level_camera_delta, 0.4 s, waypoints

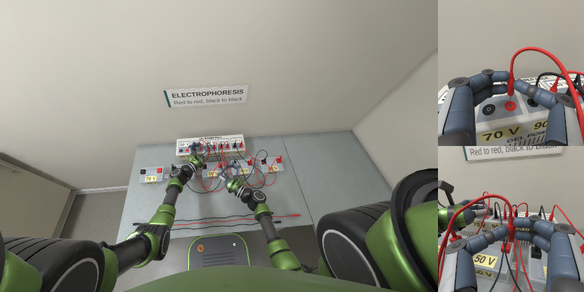R 41 785 397, -30 0 95, 95 -8 30, 6, tips 0 -12 127, 12 12 130, -12 12 130. L -111 801 542, 11 0 99, 99 7 -11, 6, tips 0 12 128, 12 -11 130, -12 -11 131. Base. Camera 1776, 0 84 55, 100 0 0

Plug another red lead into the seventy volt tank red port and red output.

R500500500500500500494t500503498i500498499m500498499 L500502500499500500494t500497499i500504498m500503499
